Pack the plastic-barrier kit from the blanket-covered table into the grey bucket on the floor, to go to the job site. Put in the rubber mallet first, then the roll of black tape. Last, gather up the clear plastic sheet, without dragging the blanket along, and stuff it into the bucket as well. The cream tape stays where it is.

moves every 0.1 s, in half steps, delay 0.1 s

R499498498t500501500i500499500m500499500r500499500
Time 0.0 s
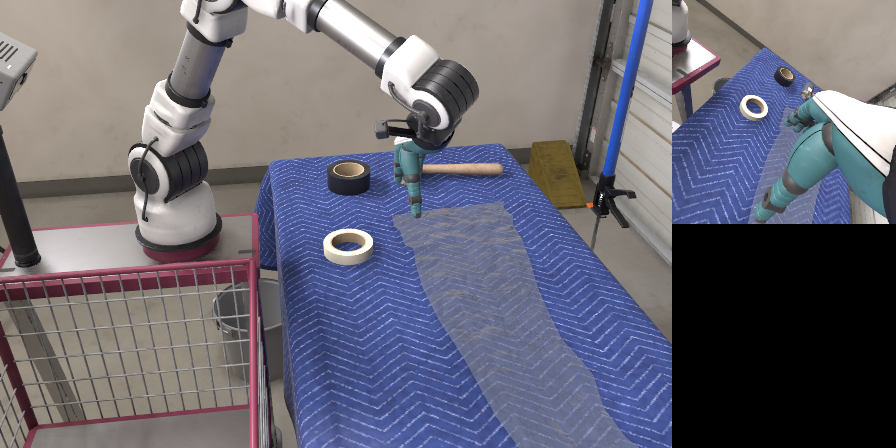C531 R525625487500600500489500599096t515488623i521606624m504606625r487607622e458542510

R501498504t500512501i500488501m500488500r500488500
R505498516t500512501i500486501
R513498535501500497500t500514501i500487500m500488500r500489500
R521500553i500499500m500493500r500494500
R528502575501502497500t500513501i500494501m500496500r500493500
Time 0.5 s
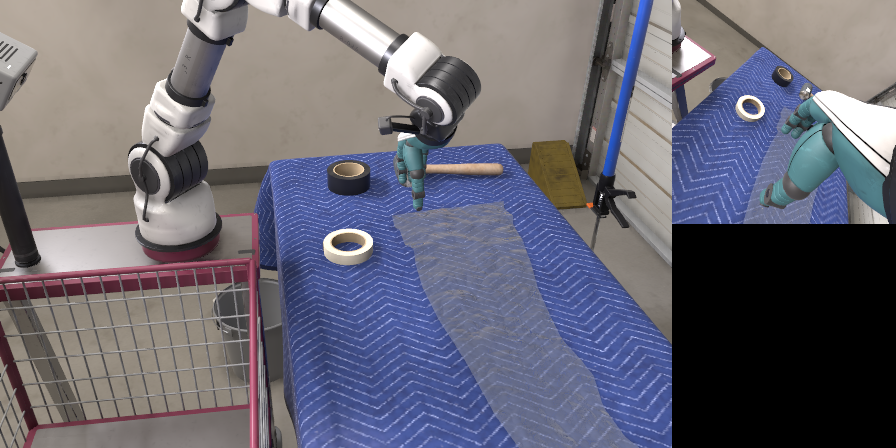C531 R528625495501600500489500599072t515504625i521590625m504592625r488593622e458542513

R533506593501502494500t500504500i500495500m500495500
R537510607i500496500m500495500r500496500
R538514613501502494500i500502500m500499500
R537520619501502494500t501515499i500493500m500496500
R535524618501502494500t500501500i500499500m500499500r500499500
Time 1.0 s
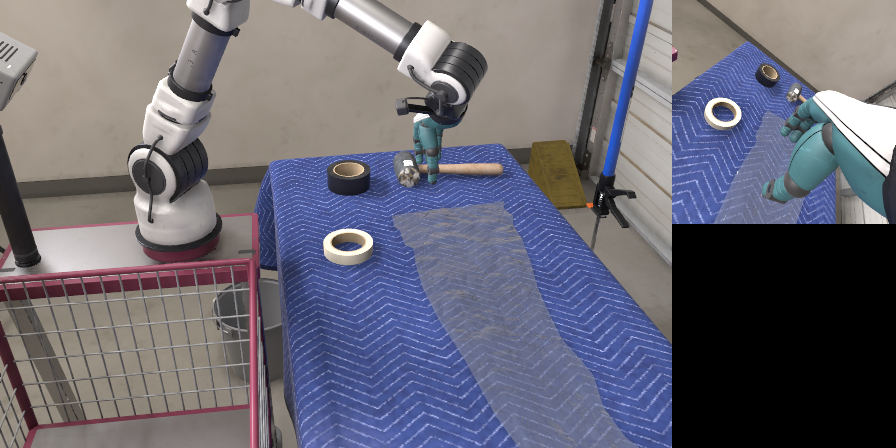C531 R538629520504600500491500600064t515508625i521587626m504587625r488587622e459540520

R532528615501502494500t500510499i500493499m500495499
R532532618501500494500t499492500i500503500m500501500
R531534616501500494500m500501500
R530538619503502493500t500492500
R527538614503502493500
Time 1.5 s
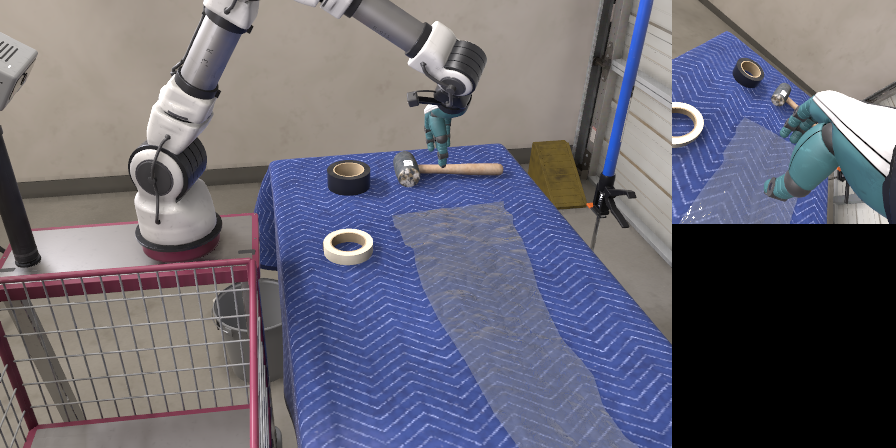C531 R547638553508600500492501600060t515510625i521585626m504585625r488586622e464542529

R526540612501502494500e536520526
R527540614501502494500
R528540613500502493500
R526542617502500492500
R525544615
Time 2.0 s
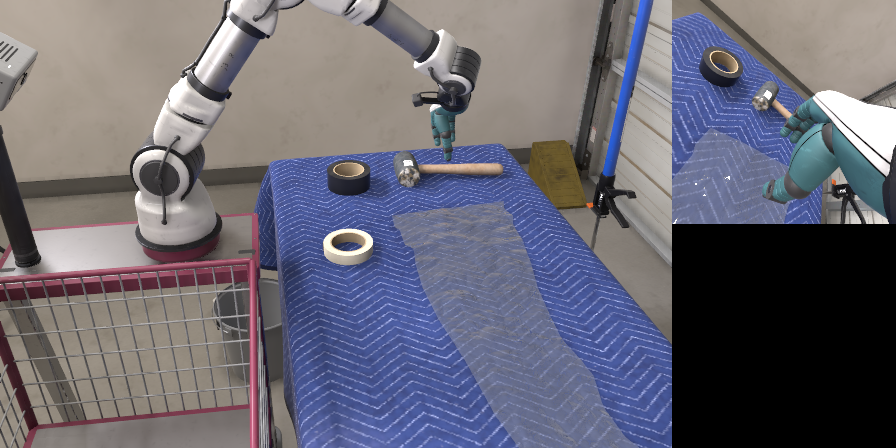C531 R556651587513599500493501600062t515508624i521586626m504585625r488586622e476548540

R527544614501502494500
R527544614501502494500
R527542614503502493500
R526542617503502493500
R528542616500502493500
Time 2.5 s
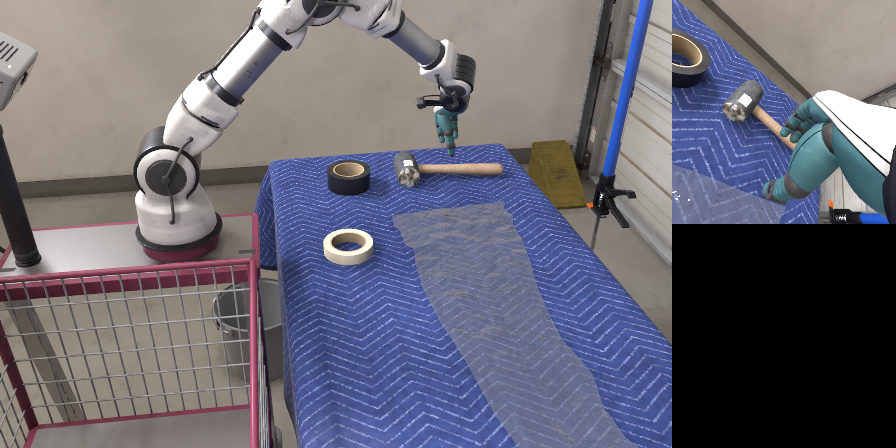C531 R564663618517599501495500600062t515508624i521586626m504585625r488586622e488560555

R528542616500502493500
R526542609
R525544601501500494500
R520548582501502494500
R516550564501502494500
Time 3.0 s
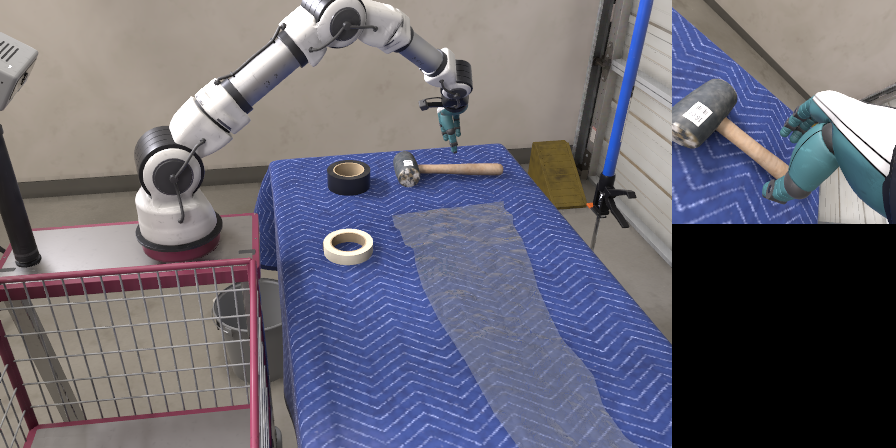C531 R570675645520598500496501600062t515508624i521586626m504585625r488586622e495573570

R511550543
R508546523
R503534508
R500520500
R499510498
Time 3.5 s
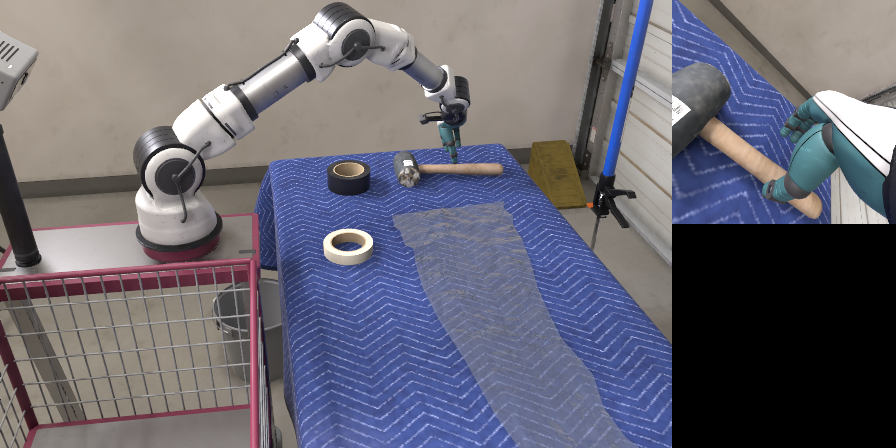C531 R573687653522598500496500600063t515508624i521586626m504585625r488586622e500585578

R499502498502500499500
hold
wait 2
R498496497
R498498497t500508500i500494500m500493500r500493500
R498502497t500512500i500490500m500488500r500488500
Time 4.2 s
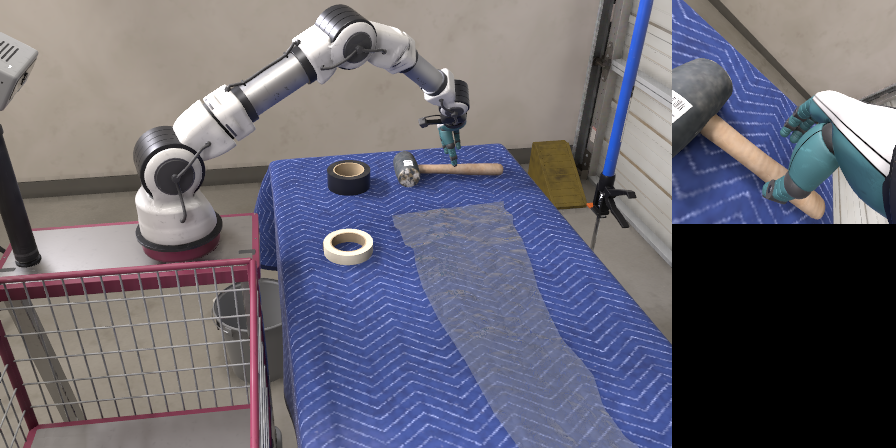C531 R573688653522597501496500600062t515508624i521585626m504585625r488586622e500586577

R495510496t500512500i500489500m500488500r500488500
R492522495t500511500i500487500m500488500r500488500
R490532495t500510500i500487500m500488500r500488500
R490536495t500510500i500493500m500495500r500495500
R491536494t500503500i500494500m500495500r500495500
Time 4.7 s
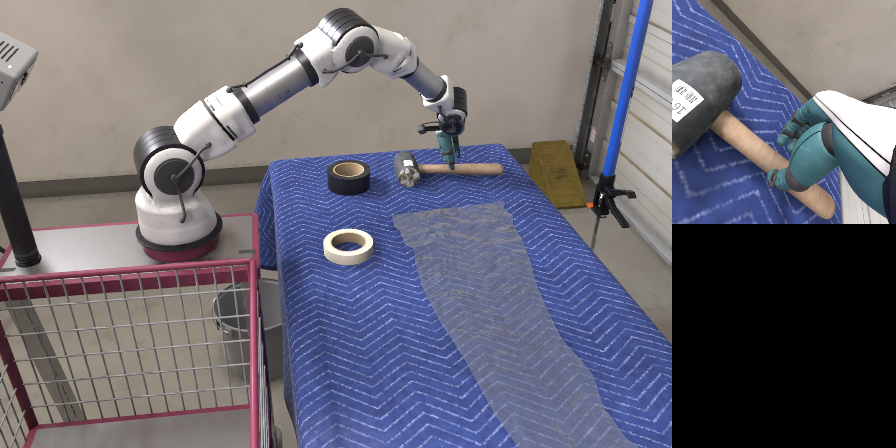C531 R572693653522598501496500600029t515524625i521568626m504568625r488568622e502588577

R494526494i500496499m500499500r500493500
R498518494t502514496i500489497m500493498r500494499
R502506496t503525492i499486495m500493497
R505500497t502525491i499488495m500494497r501494498
R506496498500500500500t501520493i499490497m500494498r501494498
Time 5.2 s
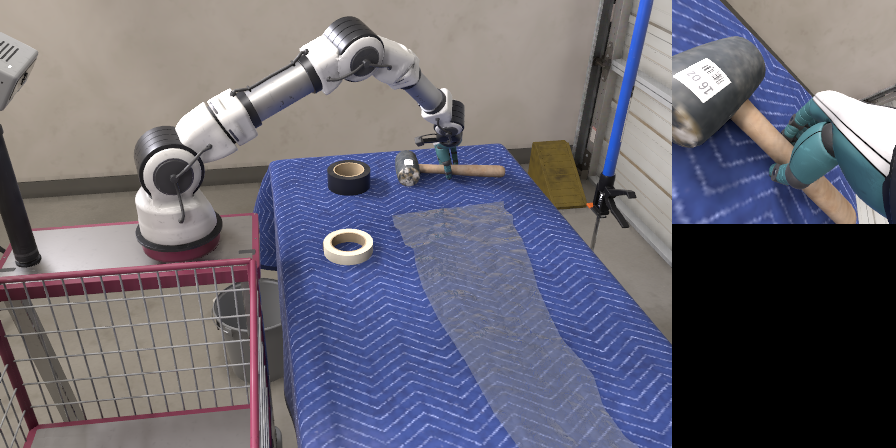C531 R571700652522597501496500600015t516531624i521558624m504562624r487564622e504592576

R507492500t498504499i500494499m500498500r500495498
R510490501t498495502i500497500m500501501r500499500
R513484498501500497500i500499500
R518474498500500493500t498499501i500499500m500500501r500501501
R522464497501500490500t499499501i500500501m500500501
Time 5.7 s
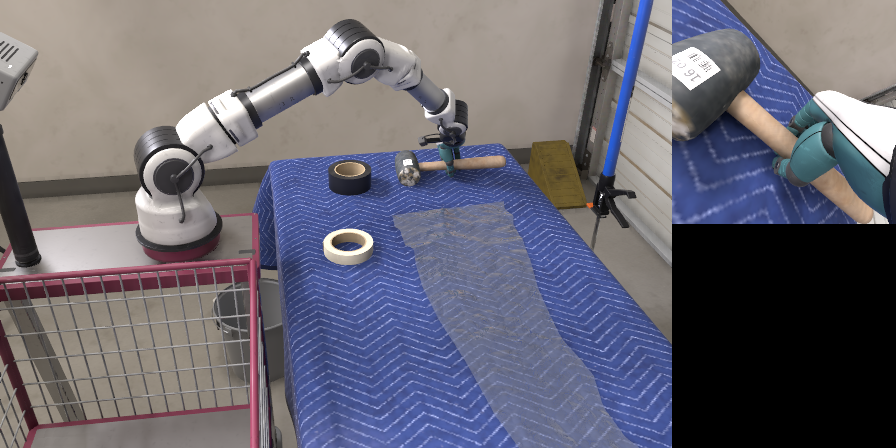C531 R574699652523597501496500600006t516536622i520555624m504558623r488560621e504592576

R524454501501500487500t499499501i500500501
R525448498501500483500t499498501m500501501r500499500
R513442498500502478500i500499499
R502436496502502475500t499499500
R487430494504502469500m500501500
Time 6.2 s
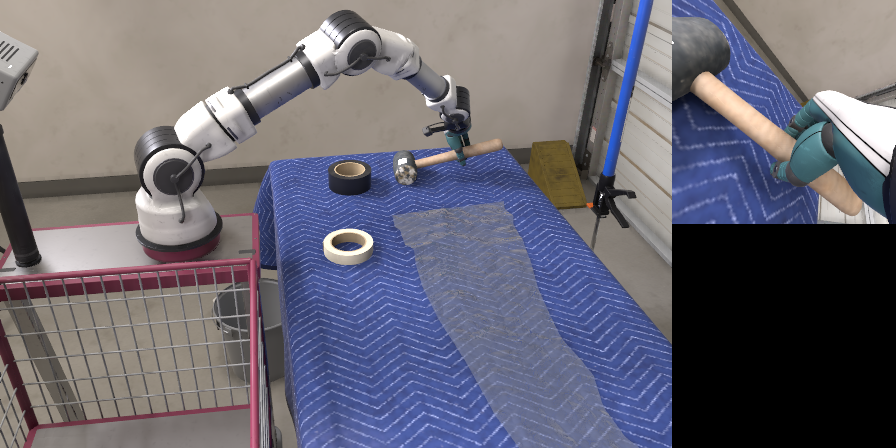C531 R580687652538592501497500600013t515531624i521558625m504559625r488560622e501584573

R480426492501504466500i500499500
R476420492500504464500
R480420492500504467500t500501500i500499500
R487426492499506472500
R490432495499504477500e482470476
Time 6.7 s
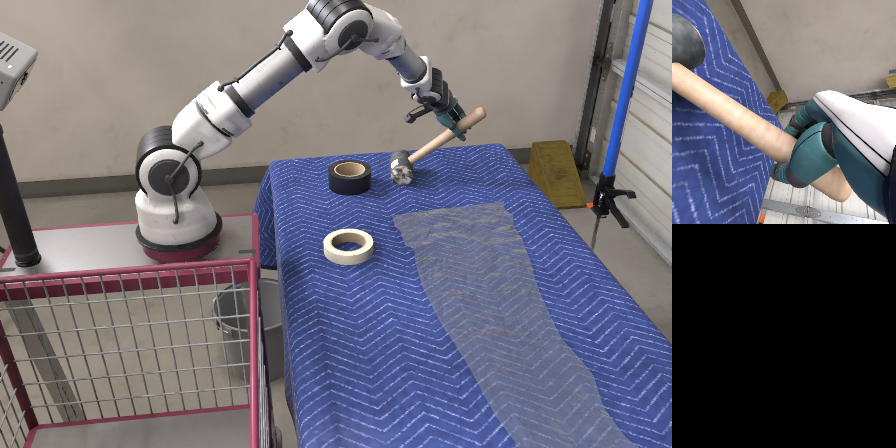C531 R577670651562578500500500600015t515529624i521560625m504560625r488559622e497572562

R492448495502502484500e491482479
R497464492501502490500e492488488
R498480497
R498492497
hold
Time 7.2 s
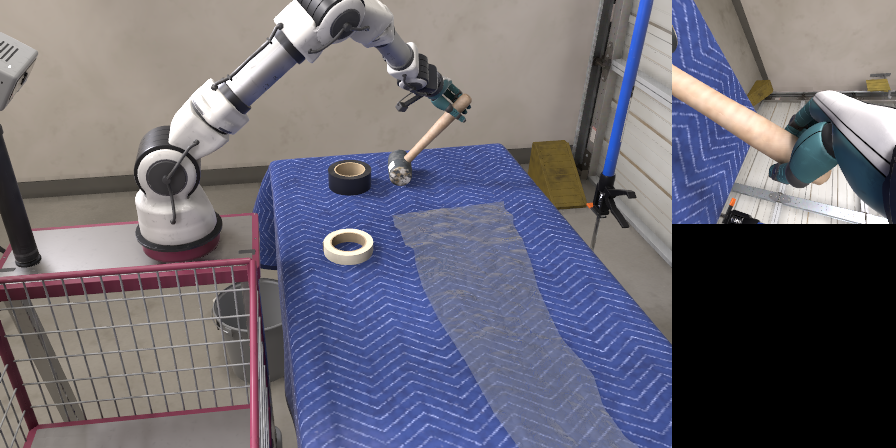C531 R576658650572569498503500600016t516529625i521560625m504560625r488559622e494567558

hold
hold
hold
R498494497
R497492495
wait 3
Rt500511497i500493498m500498499r500498499
Rt502524492i499485495m500494498r500497499
Rt504536483i499478490m501490495r500495498
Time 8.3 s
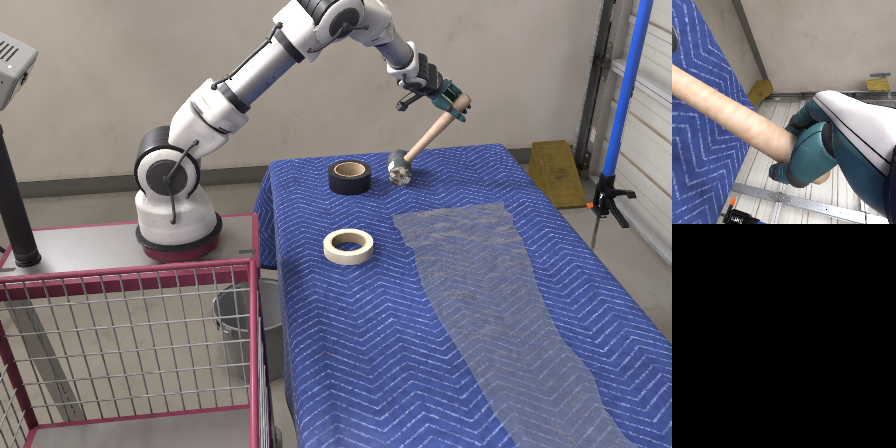C531 R576658649572570498503500600015t516530624i521560625m504560625r488559622e493566558

Rt504536482i498475488m501491496
Rt502531485i496474488r500497499
Ri494474488r501497499
R496494498r501496499
R488488500499498503500
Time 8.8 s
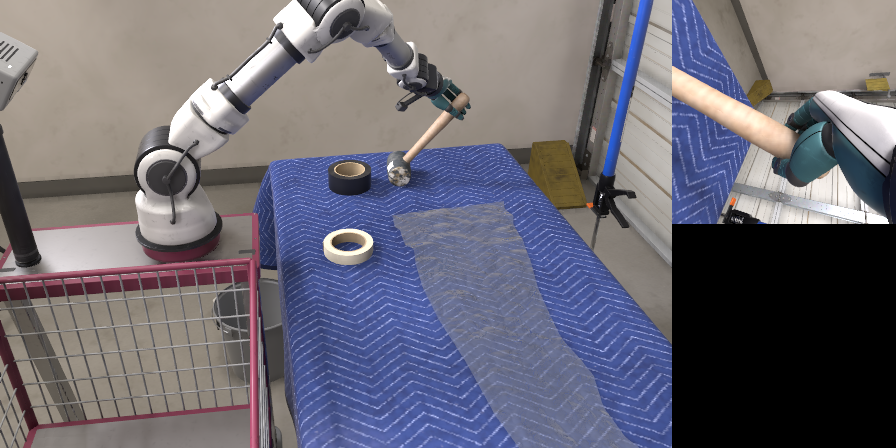C531 R576658649572570498503500600002t516538622i523559624m505551621r488555620e494566557

R478482503500496512500
R466478503500494519500
R459470503499492524500
R456458502500492529500t505527488
R459442503500496529500t505525487i500482492m500496499
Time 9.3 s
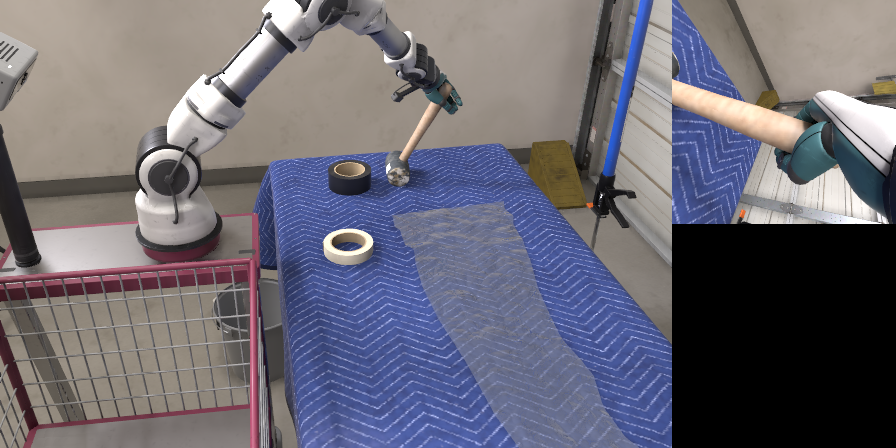C531 R568653651561579502497500600000t514546619i520552623m505551621r488552619e483558564

R462428501499498524500t505525486m500495499
R463426502498500516500t505525486i500480491m500494498
R461426506498500508500t506525486i500478490m500493498
R444434517t505520490i500482492m500495498r500501501
R427448527t503513494i500486494m500496499r499502501
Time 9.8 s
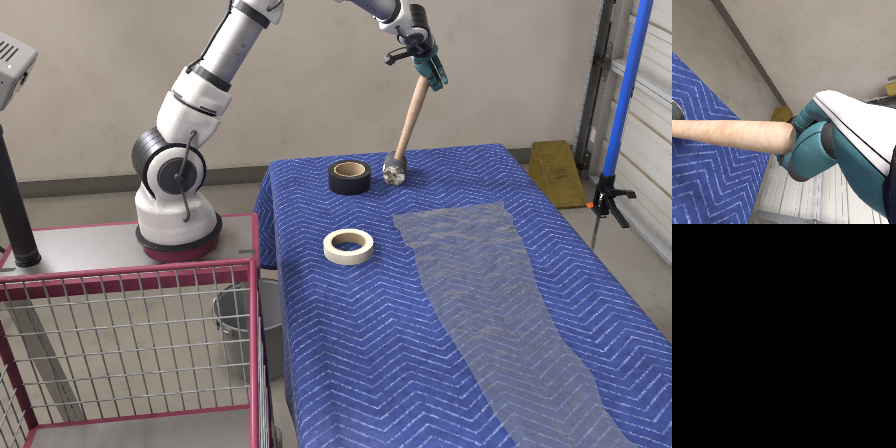C531 R558638652548588502496500600000t514547620i520553624m505551622r488552619e470550571

R410466538500498500500t502507498i499490496m500498500
R395480545499498498500
R385490554501498497500t500496504i499498501m500500502r500498501
R387494557501498497500
R427496538t500499502r500498501
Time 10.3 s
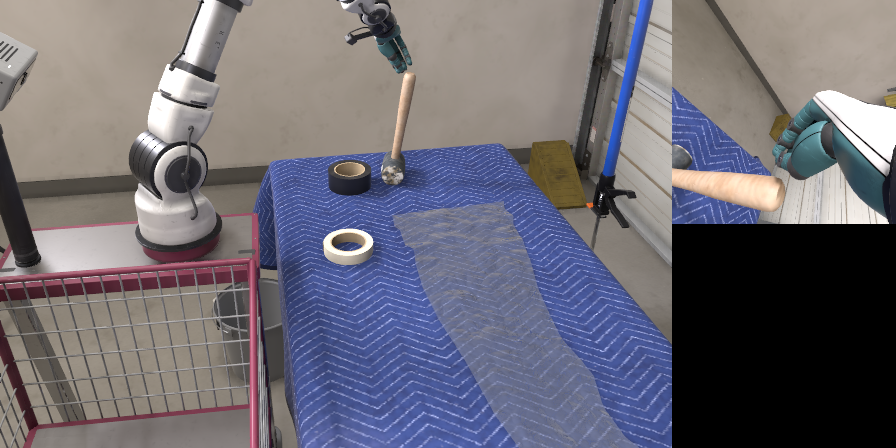C531 R534630663548587503495500600000t515544622i521552626m504551624r488553621e453542573

R474496512t502512495i499490496m500496498
Rt503521491i499486494m500493497
R501496497t505530484i498481490m501491495
R498496497t504527486i498482491m501492496
Rt503517492i498488495m500495498
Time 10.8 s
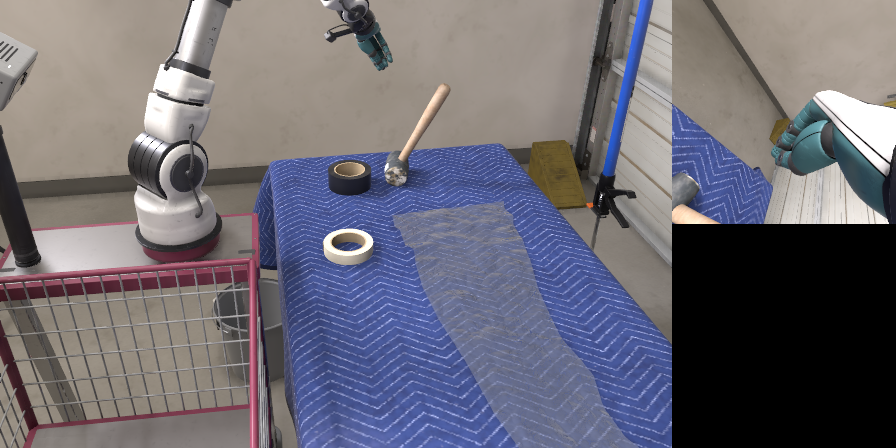C531 R525630669549587503494500600000t514547623i522551625m505549625r488551622e448541575

R498496497t502509496i499492497m499497499
Rt501500499i500497499m499500500
R499496498t500497500i499499500m500501500
hold
hold
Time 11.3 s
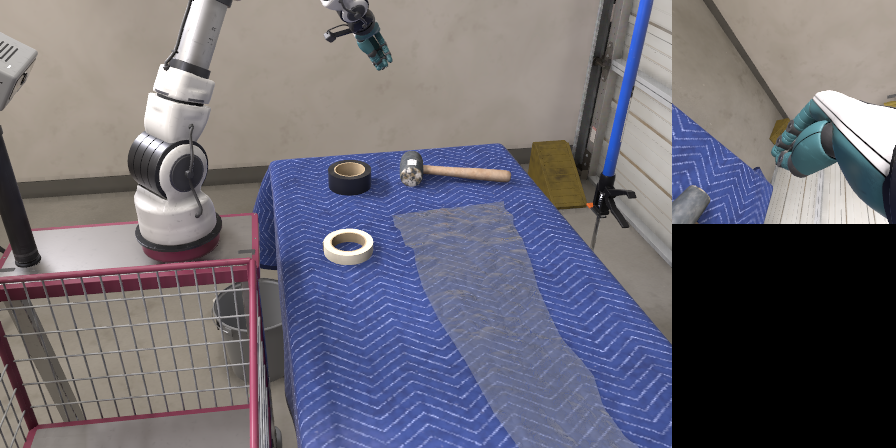C531 R525630669549587503494500600000t514544623i522552626m503550625r488551621e448541575

R503504491501502502500i500498499
R512514482499502503500t500494501i501505501m500506501r499506501
R526526471499504506500t500479502i502520502m499519502r499520502
R538538463499506510500t500467501i501532501m500532501r500531500
R555554452502508513500t500470500i500525500m501525500r501524499
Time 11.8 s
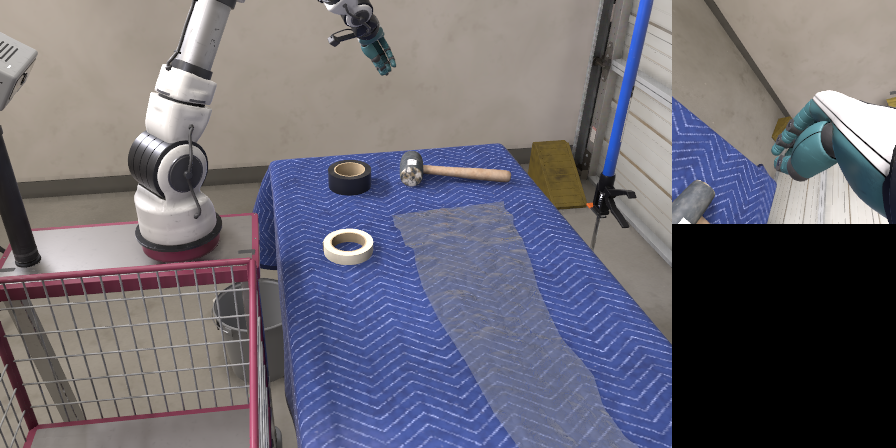C531 R528634666547588501496500600007t514536624i523558627m503558626r487559623e451542575

R569568448501510516500t500482499i498517498m501516499
R580574447501510516500t501493499m501507499r500507499
R584576452501510516500
R590578458501510516500t501500500i499501499r500503500
R592582466500510514500i499499500
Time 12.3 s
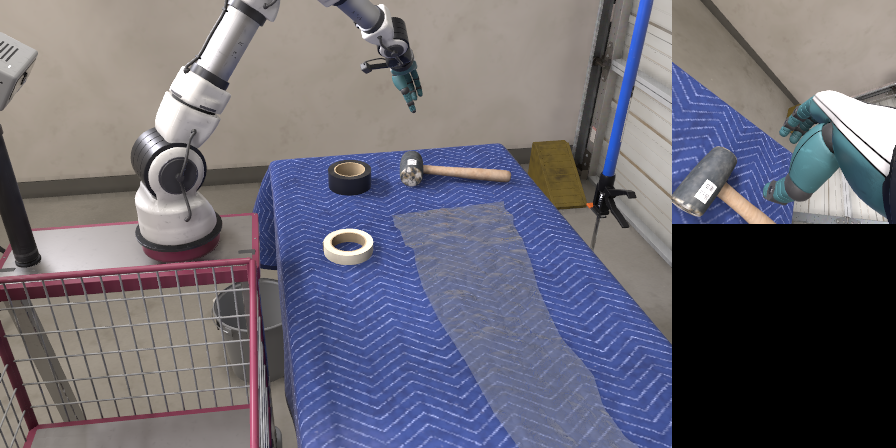C531 R547652653534594498505500600064t514507624i522586626m504585626r487585621e471551572

R589582475500508512500t500501501i499499500
R578578485502506511500
R564576489503506508500
R551572493503506505500
R531560496
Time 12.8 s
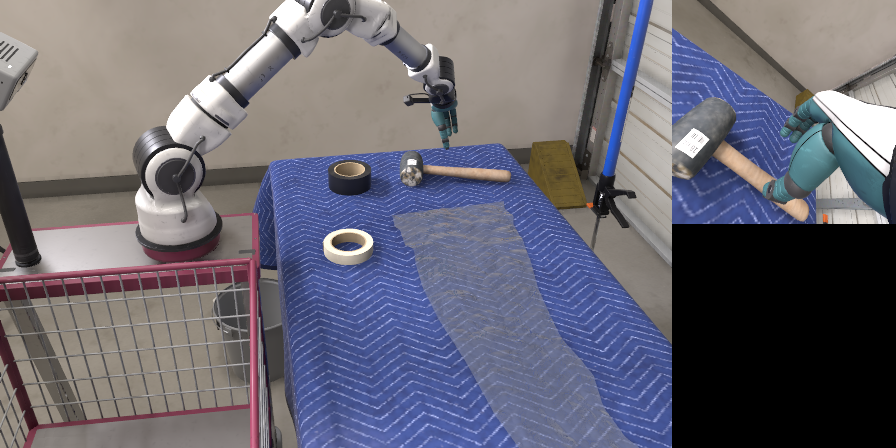C531 R570677647522598497512500599063t515508625i521586626m504586626r487586622e494575575

R515546497500502500500e524540511
R505530497500500500500e514528510
R500518500
R501506497
R497500499
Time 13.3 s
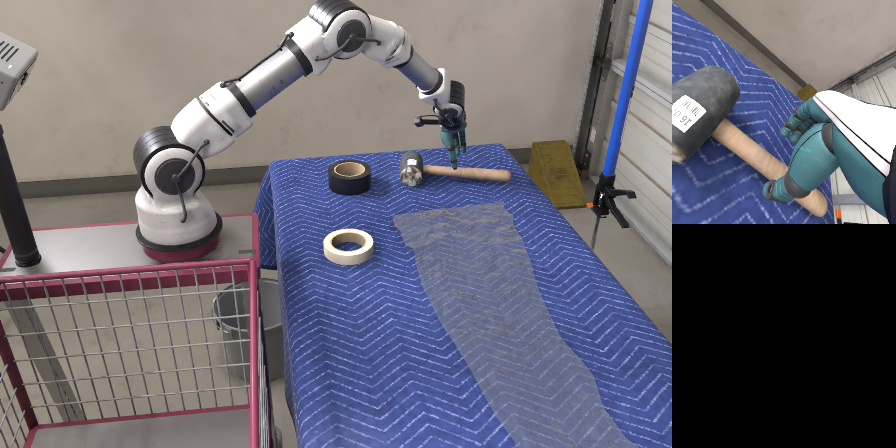C531 R573687647521598497513500599063t515508625i521586626m504586626r487586622e498581576

hold
hold
hold
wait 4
R497502499t500511500i500490500m500488500r500488500
R497510499
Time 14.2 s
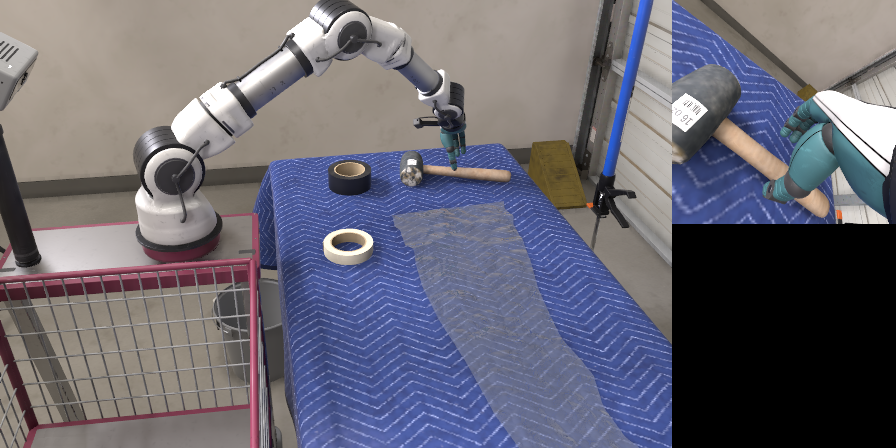C531 R573688647521598497513500599062t515508625i521585626m504586626r487586622e498581576

R499522498t500510500i500490500m500488500r500488500
R499532498t500510500i500487500m500487500r500488500
R499538498t500510500i500487500m500489500r500489500
R499534498t500510499i500492499m500494499r500494500
R502526499t500503499i500496499r500494500
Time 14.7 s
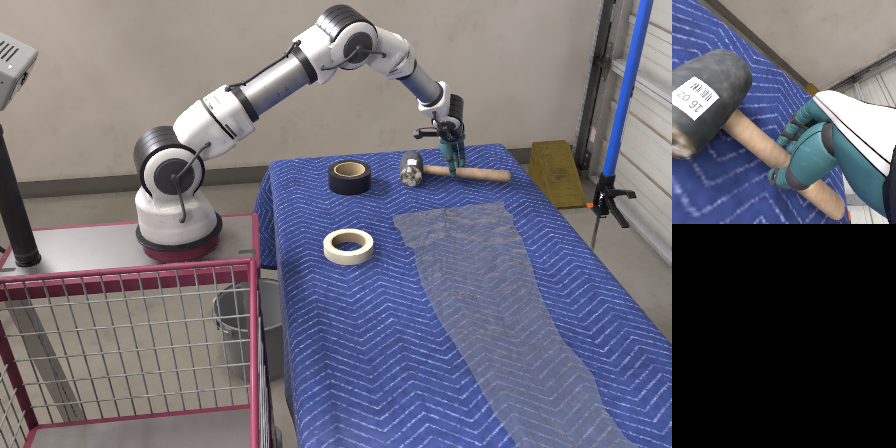C531 R573696647521598497513500599026t515525625i521566626m504566626r487565622e501585576

R503516498t502514496i500491497m500495498r500496499
R505506497t503524491i500486495m500492497r500495498
R507498496t503527489i499485494m500492497r501494498
R508494497500500500500t502525490i499487495m500492497
R508492497t501522492i499488496r501494498
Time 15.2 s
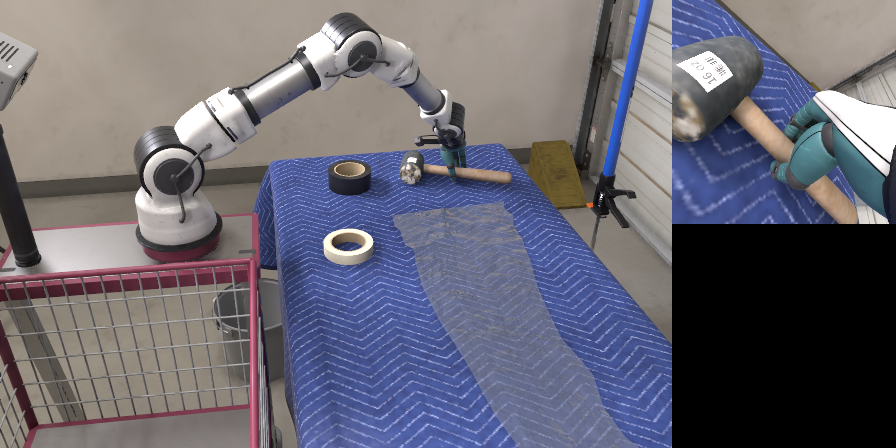C531 R575700647521598497513500599010t517534622i520557623m504561624r488565622e503590576

R511486498501500497500t500519493m500492497r500493498
R514482496499500496500t498501501i500493499m500499501r500499500
R520470494499500491500t498495503i500497500m500501502r500501501
R524458494498500487500t498494503
R526446495499500484500i500498500m500500501
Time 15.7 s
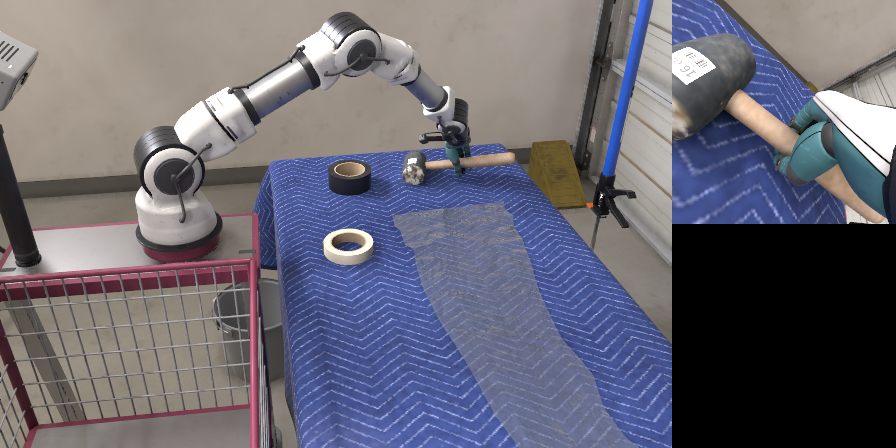C531 R579697647526597497512500599000t516540621i520554623m504555623r488559621e503589576

R519444497500500481500t499498501i500499501m500500501
R507436496498502475500t499499501i500500501
R494430494496502469500t499498501m500501501r500501500
R483424499496502464500
R476424496495502463500i500499500
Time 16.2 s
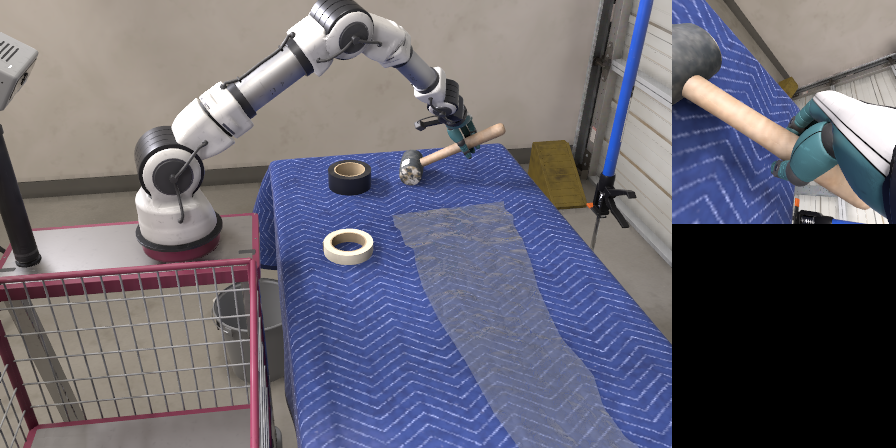C531 R582679646550586493514500599009t515532624i521556625m504556625r488561621e497576570

R471424500494502466500t499500500m500501500r500501501
R471428500495502470500i501500500
R476446499496502476500e483472485
R483466497497502485500t501500500
R493482497r500499500
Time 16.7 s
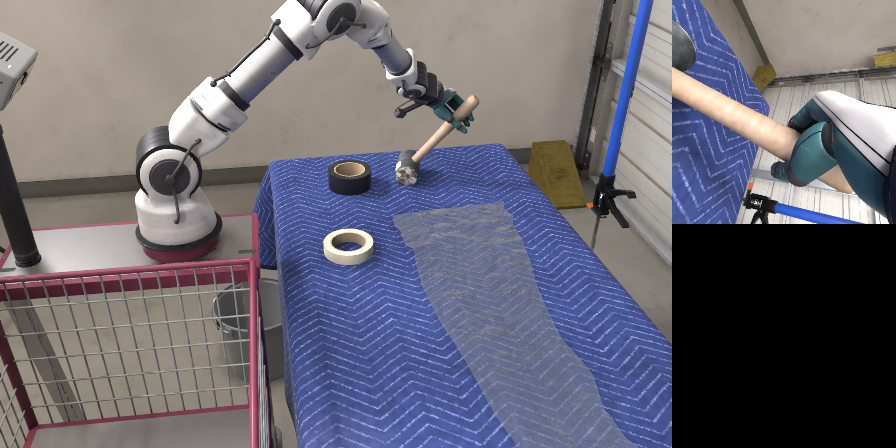C531 R577664646569572489516500599010t514532624i522557625m504557625r488562622e492567564

R497490499501500497500i499499500
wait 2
R496496498
hold
Rt500509497i500494497m500498499r500498499
Rt502523491i499486494m500494497r500496499
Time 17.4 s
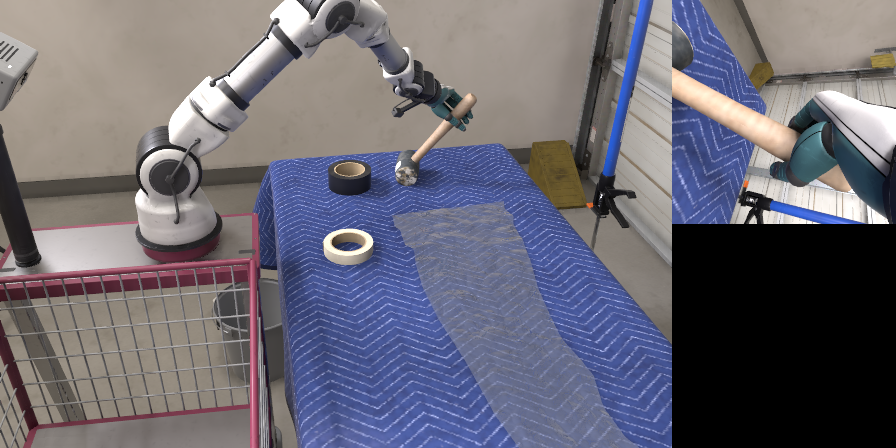C531 R576663646570571489516500599011t516531624i521558626m504557625r488561622e491566563

Rt504535483i499480490m501490495r500495498
Rt504532484i499479490m501491496r500495498
Rt503526487i499479490m500495498
Rt503523489
R496494498499498503500
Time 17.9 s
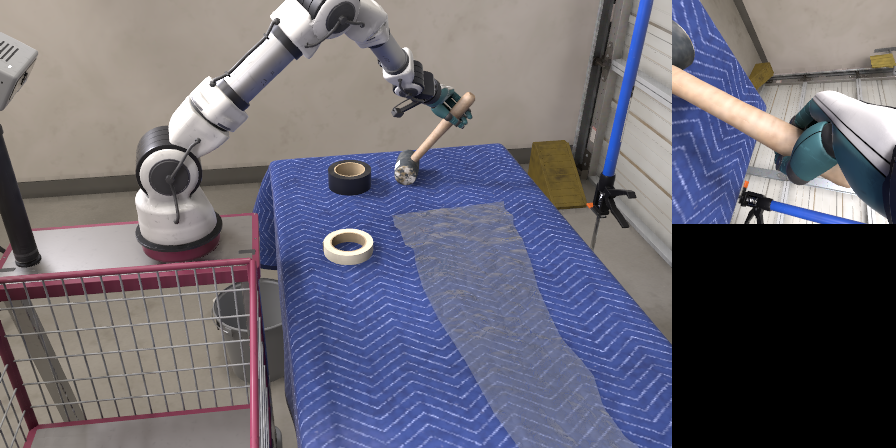C531 R576663646570571489516499599000t517543620i521554623m504548621r488554619e492566563

R490492499499498510500
R482490502500496519500
R474488505503496527500
R474480505505496533500t503522489i497477489m501496499
R474466505504496536500i497477488
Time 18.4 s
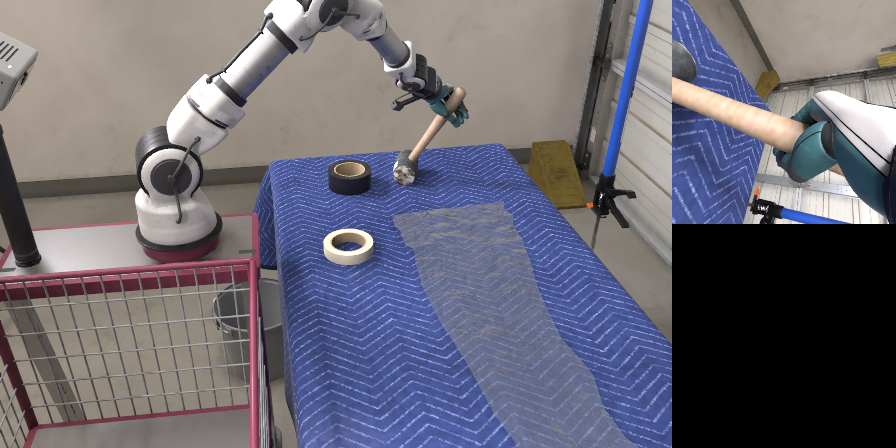C531 R572662647558581492514500599000t516546619i522552624m504548621r488554619e485561569

R478446503503498534500i497476488m500495499
R482428502503500529500t504525487m500495498
R491420497503500522500
R495424496i498476487m501495498
R496432498
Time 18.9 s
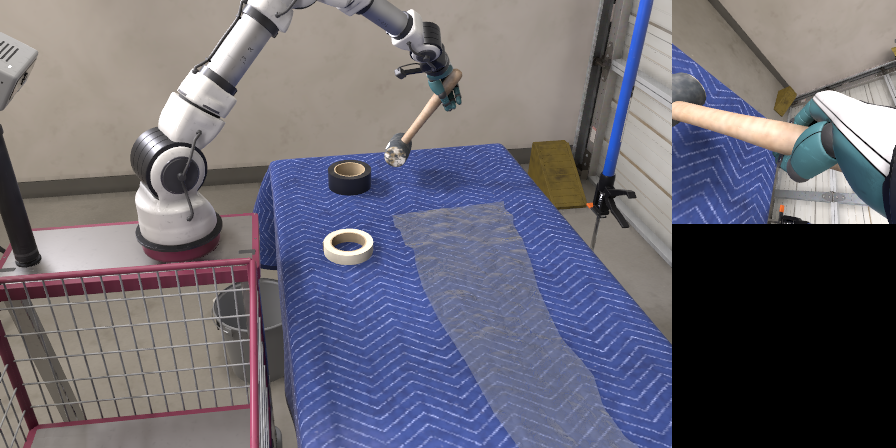C531 R568650648539592495512501599000t515544621i521551624m504546622r488554619e475557578

R496448498i498475486
R498468497
R499484498
hold
R498494497502500506500
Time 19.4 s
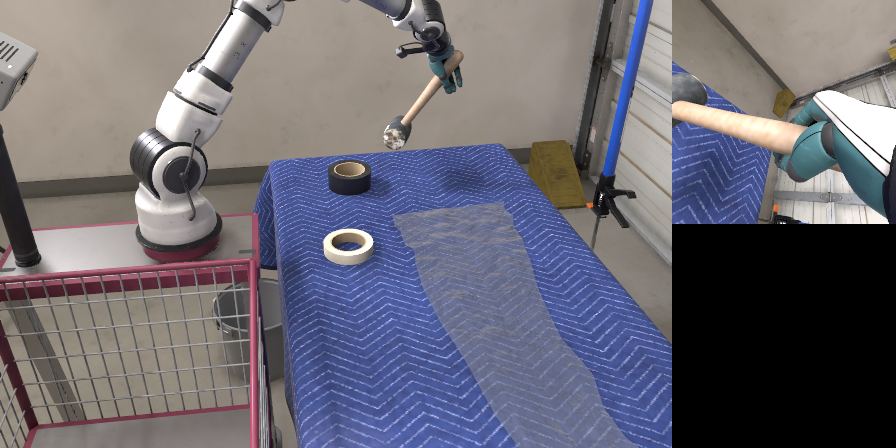C531 R568640648539592495512501599000t516544621i521551624m506545622r488554619e471554578

hold
hold
R486492500503500505500
R469490501503498505500
R449486502501496504500
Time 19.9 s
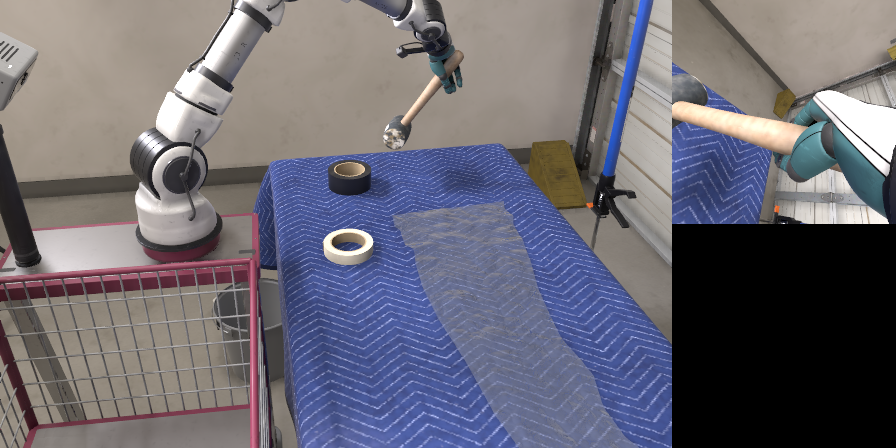C531 R566640648537593496512500599000t516544621i521551624m506545622r488554619e470553577

R430482506501494504500
R407480511502492503500
R392480514501492502500
R379480520499490503500t503525487i498474485
R373480526499488503500
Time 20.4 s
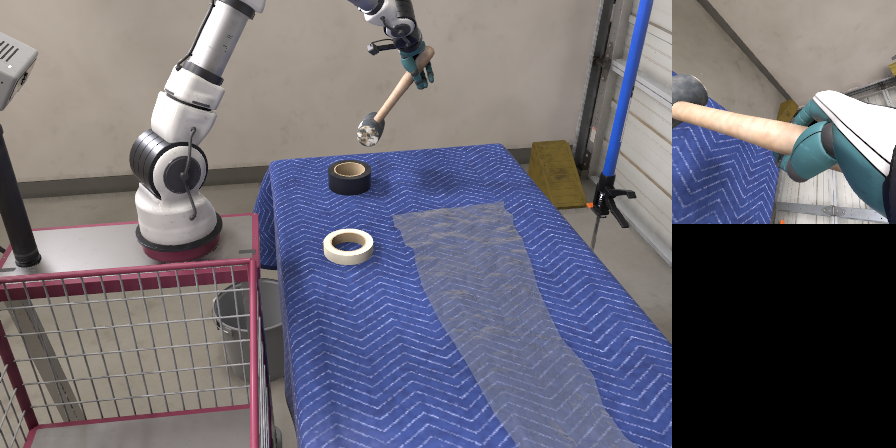C531 R543637652539592498505500600000t516544621i521551624m506545622r488554619e456543572

R376482529501488502500
R373484533501488502500
R378486537501488504500
R376488541499488503500t503525488
R375490543501488502500
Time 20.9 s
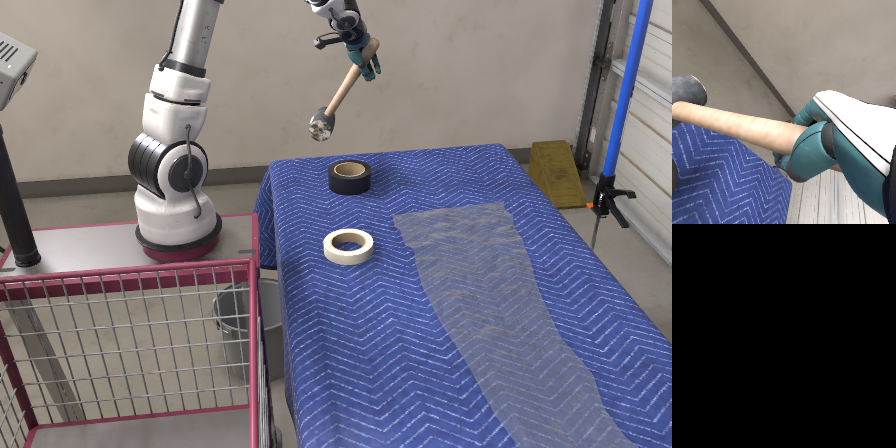C531 R514634660541591502495500600000t516544621i521551624m506545622r488554619e443537570

R376490545501488502500i498474485
R376492545501488502500
R378494544499488503500i498473485
R379496541499486503500
R376498541501486502500
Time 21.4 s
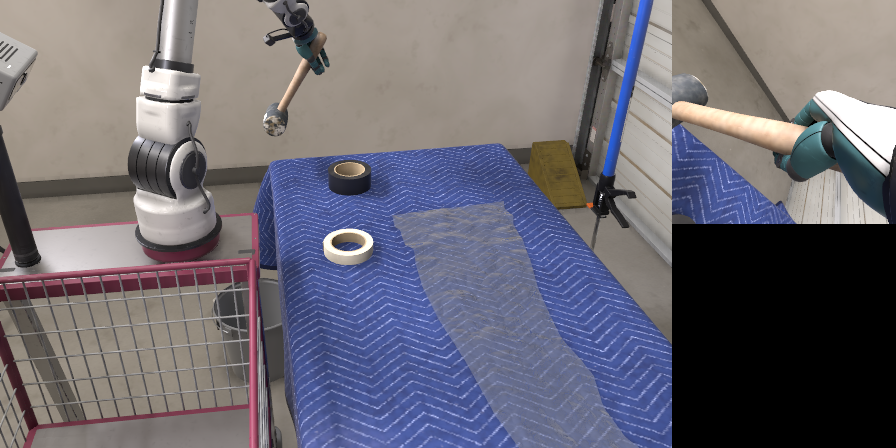C531 R482634673543590507484500599000t516544621i521551624m506545622r488554619e430534571

R372500538501488502500
R375502532501488502500
R372508527501488502500
R372512519501488502500
R369520512499488503500
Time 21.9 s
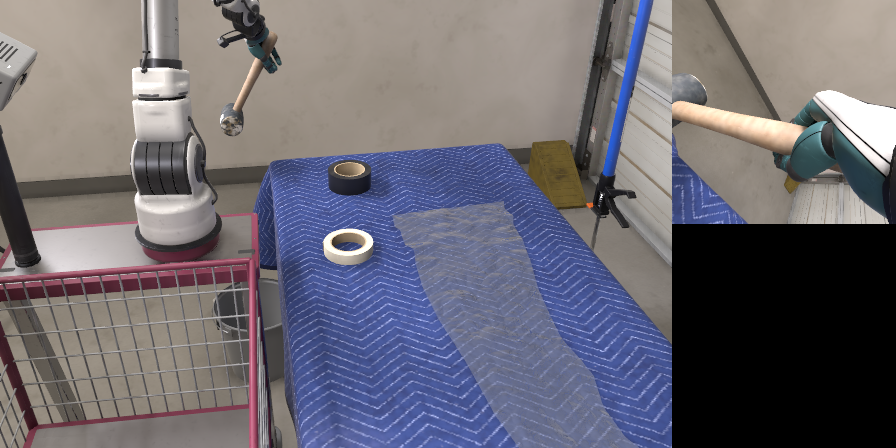C531 R446637684544589513472499596000t516543621i521551624m505545622r488554619e412535576

R373526504498488501500
R385538496500488500500
R400552489501490502500
R419570482501492502500i498472483e473518532
R435582478500492500500e486522545
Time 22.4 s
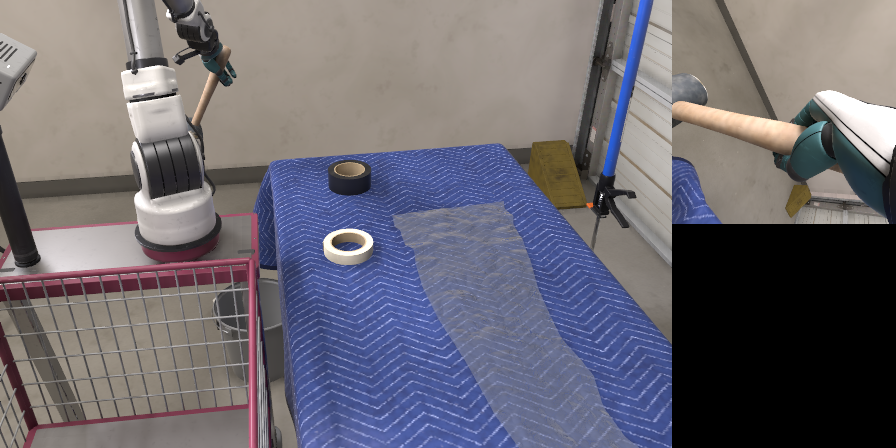C531 R419647685544588518463500593000t516543621i521551624m505545622r488554619e399537579

R458598472500494500500e503528560
R476608470500496500500e509536573
R485612469500496500500e505546580
R487608470501498502500e500554584
R491590475501498502500e499552572
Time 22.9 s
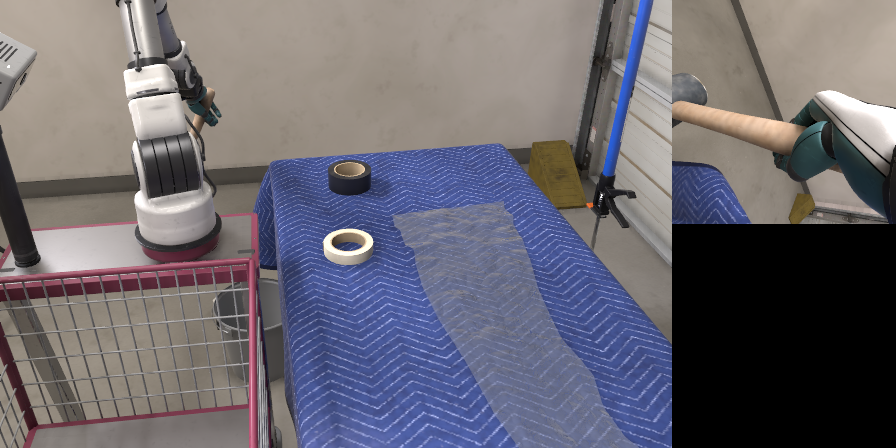C531 R409678678547586521459500591000t516543621i521550624m505545622r488554619e395549600

R493570478501498502500e498546559
R493548483e500536543
R495528489499498503500e501524528
R497510492e505512516
Re509504506
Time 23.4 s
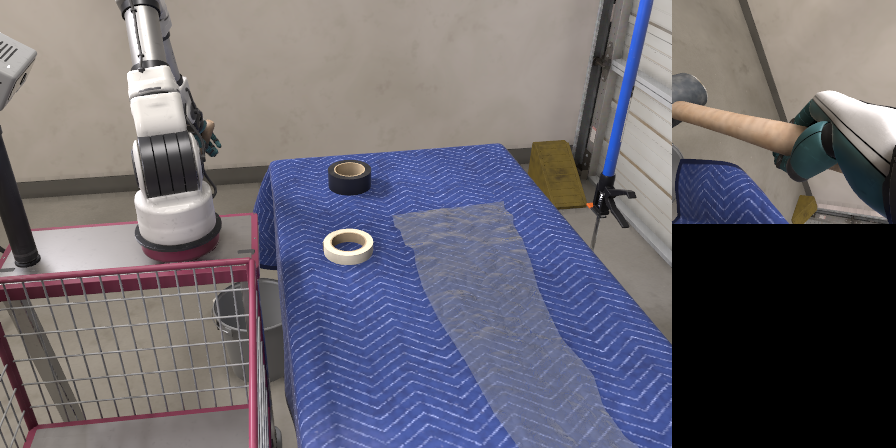C531 R408694674547585523457499590000t516543622i521550624m505544622r488554619e393558610

R498494497e509500503
Re509500503
Re508500502
Re508500502
R499496498e509502503
R503504498t503525488e512508511
R509516496e514516522
